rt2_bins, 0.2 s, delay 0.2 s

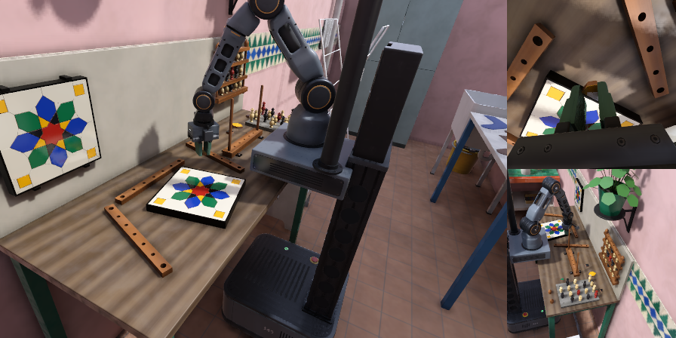R 373 181 80, 1 1 -100, -55 -84 -1, 19. Base. Camera -153 968 561, 33 -80 -50, -90 -43 10

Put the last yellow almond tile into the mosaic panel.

0 101 154 125 128 128 171 255 128 128 128
